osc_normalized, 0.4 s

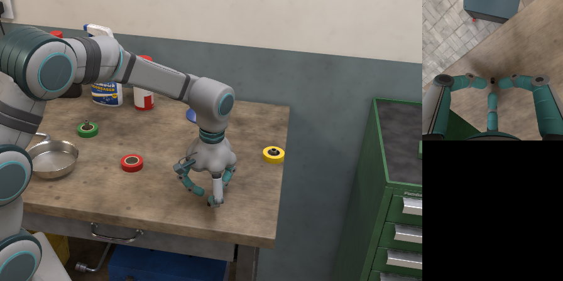R 535 77 927, 0 0 -100, 34 94 0, 28, tips 0 -24 161, 21 12 161, -20 12 161. Camera -52 -740 1771, 48 68 -56, 82 -57 3

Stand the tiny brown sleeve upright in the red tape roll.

[0.002, 0.001, -0.103, 0.000, 0.000, 0.000, 0.70, 0.000, 0.000, 0.000, 0.000, 0.000, 0.000, 0.000, 0.000, 0.000]
